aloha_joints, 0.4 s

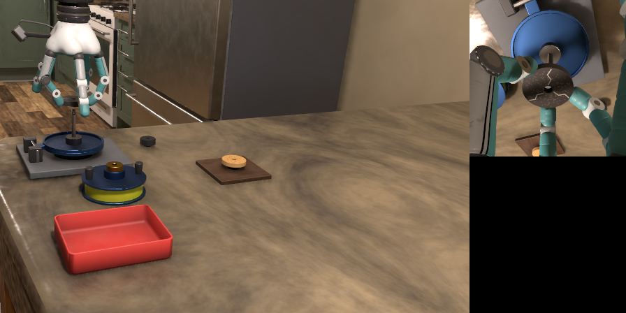R joints -17 28 120 0 32 19, 492 131 136, 0 0 -100, 100 -4 0, 45, tips 0 -30 146, 94 -31 143, 18 25 146, -18 25 146, -95 -31 143. Torso joints 865. Base. Camera -59 -788 421, 71 62 -34, 68 -72 10
[-0.290, 0.494, 2.086, 0.002, 0.559, 0.325, 0.28, 0.000, -0.030, 0.146, 0.094, -0.031, 0.143, 0.018, 0.025, 0.146, -0.018, 0.025, 0.146, -0.095, -0.031, 0.143, 0.865, 0.000, 0.000, 0.000]

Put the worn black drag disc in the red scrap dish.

[-0.155, 0.405, 2.212, 0.001, 0.524, 0.222, 0.19, 0.000, -0.011, 0.137, 0.090, -0.029, 0.145, 0.008, 0.011, 0.138, -0.007, 0.010, 0.138, -0.100, -0.032, 0.140, 0.865, 0.000, 0.000, 0.000]
